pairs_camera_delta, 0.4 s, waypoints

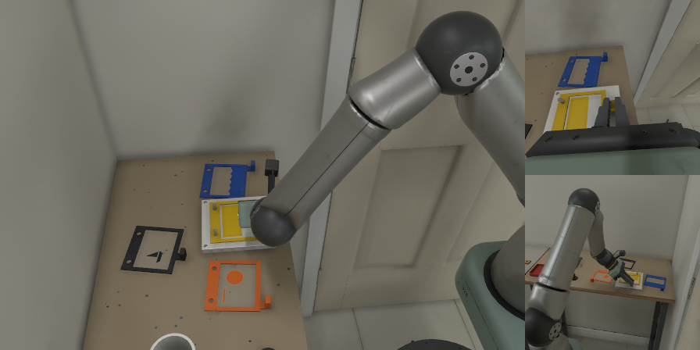R 4 66 975, -7 -5 100, 100 -6 6, 9. Base. Camera 773, 0 -71 -70

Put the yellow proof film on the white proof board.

rotation rx=+0.0 ry=-0.1 rz=+0.0 grip=+15 | base forward=+0 left=+0 turn_left=+0.0
